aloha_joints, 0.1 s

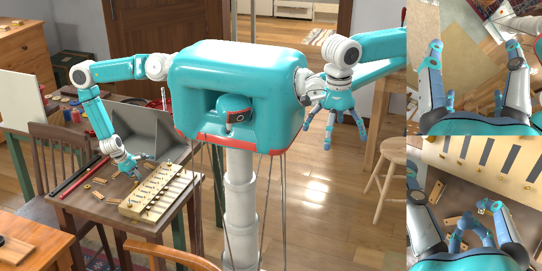R joints 24 85 -105 108 81 -29 50, 25 -462 41, -39 19 -90, 81 -40 -44, 67, tips 0 -97 106, 15 0 123, 0 -17 79, -15 0 123. L joints 14 123 14 123 -48 94 -51, 269 379 559, 0 0 -100, 1 -100 0, 126, tips 0 73 123, 73 0 123, 0 -73 123, -73 0 123. Torso joints 631. Base. Camera 1318 573 1162, -76 -41 -50, -45 89 -6
[0.238, 2.144, 0.249, 2.140, -0.833, 1.635, -0.892, 1.00, 0.000, 0.073, 0.123, 0.073, 0.000, 0.123, 0.000, -0.073, 0.123, -0.073, 0.000, 0.123, 0.417, 1.478, -1.827, 1.886, 1.412, -0.508, 0.880, 0.53, 0.000, -0.097, 0.106, 0.015, 0.000, 0.123, 0.000, -0.017, 0.079, -0.015, 0.000, 0.123, 0.631, 0.000, 0.000, 0.000]

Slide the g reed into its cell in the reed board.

[0.240, 2.142, 0.249, 2.141, -0.833, 1.636, -0.891, 1.00, 0.000, 0.073, 0.123, 0.073, 0.000, 0.123, 0.000, -0.073, 0.123, -0.073, 0.000, 0.123, 0.455, 1.443, -1.849, 1.977, 1.034, -0.670, 0.906, 0.53, 0.000, -0.098, 0.105, 0.015, 0.000, 0.123, 0.000, -0.017, 0.079, -0.015, 0.000, 0.123, 0.631, 0.000, 0.000, 0.000]
